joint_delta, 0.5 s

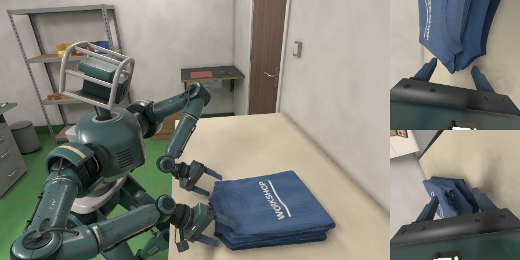R joints 98 58 -112 124 -149 44 -17, 523 -158 855, 76 32 -57, -52 -23 -82, 82. L joints 118 -2 -123 121 -116 93 -124, 429 51 855, 76 33 -56, -52 -20 -83, 82. Torso joints 258. Base. Camera 654 -660 1467, -33 83 -44, 94 35 -6

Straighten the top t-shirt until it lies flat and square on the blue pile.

R536531482548511514500493 L512482534510533525512493 T497 B500500500
